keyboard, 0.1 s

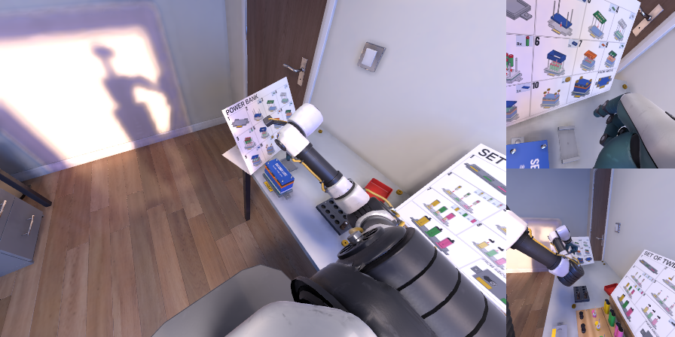R 146 483 534, 0 100 1, 14 -1 99, 71, tips 15 -12 123, 16 105 124, 6 44 79, -10 40 66, -22 39 60. Base. Head -32 47. Camera 646, 1 75 66, 100 -2 0

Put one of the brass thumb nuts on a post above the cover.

B 0 0 -0.1
